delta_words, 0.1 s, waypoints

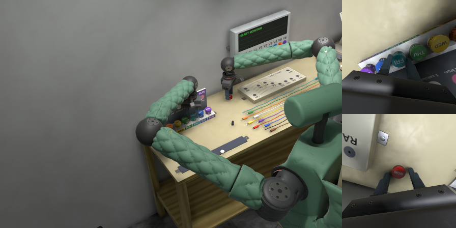R 199 1255 1775, 0 100 0, -45 0 -89, 51. L -28 1228 1573, 0 100 0, -99 0 17, 37. Base. Camera 1279, -7 61 79, 99 12 0

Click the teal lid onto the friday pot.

R down 9 L down 1 tipaway 1 close 11 B500500500
